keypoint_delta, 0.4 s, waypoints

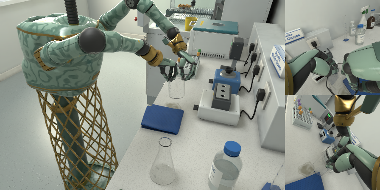R 113 423 773, 17 98 5, 93 -18 31, 0, tips 15 33 104, 19 42 105, 5 43 104. L 175 420 775, -22 87 -45, -90 0 44, 0, tips 14 -36 104, 18 -46 104, 3 -44 105. Camera 582, 0 55 84, 100 0 0

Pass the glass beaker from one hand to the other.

R500500500496501498504499501t499495500i500505500m497505499 L500500500495499502504499498t504469480i498521488m502513492
